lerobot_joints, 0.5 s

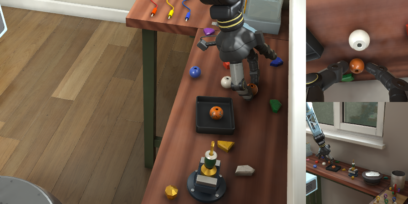R joints -36 49 -9 98 -30 17 -17, 775 318 26, 40 -7 -91, 24 97 2, 34, tips 0 -30 176, 30 124 157, 0 28 178, -30 121 160. Torso joints 527. Camera 695 -502 688, -16 72 -68, 98 22 0
{"j1.pos": -36.1, "j2.pos": 49.4, "j3.pos": -9.4, "j4.pos": 98.0, "j5.pos": -30.1, "j6.pos": 17.0, "j7.pos": -17.4, "grip.pos": 23, "thumb_x.pos": 0.0, "thumb_y.pos": -30.1, "thumb_z.pos": 175.6, "index_x.pos": 30.3, "index_y.pos": 124.4, "index_z.pos": 157.3, "middle_x.pos": 0.0, "middle_y.pos": 27.6, "middle_z.pos": 178.0, "ring_x.pos": -30.3, "ring_y.pos": 121.4, "ring_z.pos": 160.0, "t1.pos": 526.8}

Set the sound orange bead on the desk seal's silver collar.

{"j1.pos": -36.1, "j2.pos": 49.4, "j3.pos": -9.4, "j4.pos": 98.0, "j5.pos": -30.1, "j6.pos": 17.0, "j7.pos": -17.4, "grip.pos": 9, "thumb_x.pos": 0.0, "thumb_y.pos": -25.0, "thumb_z.pos": 175.6, "index_x.pos": 30.3, "index_y.pos": 123.7, "index_z.pos": 157.2, "middle_x.pos": 0.0, "middle_y.pos": 19.7, "middle_z.pos": 176.2, "ring_x.pos": -30.3, "ring_y.pos": 124.3, "ring_z.pos": 157.1, "t1.pos": 526.8}
